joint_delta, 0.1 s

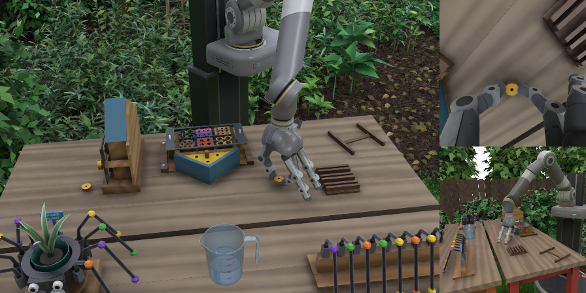R joints 10 45 -29 106 22 44 -79, 506 -287 35, 0 0 -100, 99 15 0, 20, tips 0 -24 175, 30 111 168, 0 19 178, -30 112 167. Torso joints 764. Base. Camera 1219 -1091 863, -64 53 -56, 65 76 -4

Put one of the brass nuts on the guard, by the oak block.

R507461505529469499452485t500513495i500497502m500478491r500492505 B500500500
